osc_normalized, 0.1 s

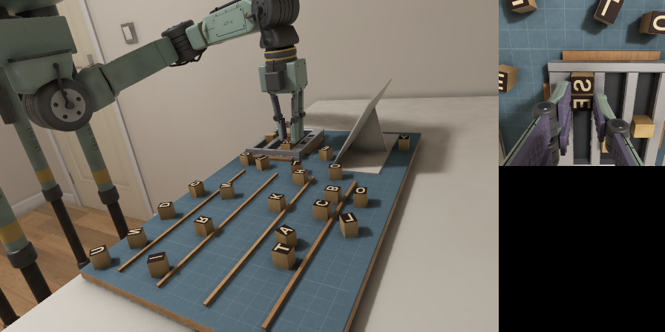R 687 154 67, 0 -1 -100, -98 18 0, 21. Base. Camera 893 -506 295, -40 83 -39, 92 36 -16

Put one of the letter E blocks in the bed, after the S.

[0.000, 0.000, 0.000, 0.000, 0.000, 0.000, 0.78, 0.000, 0.000, 0.000]
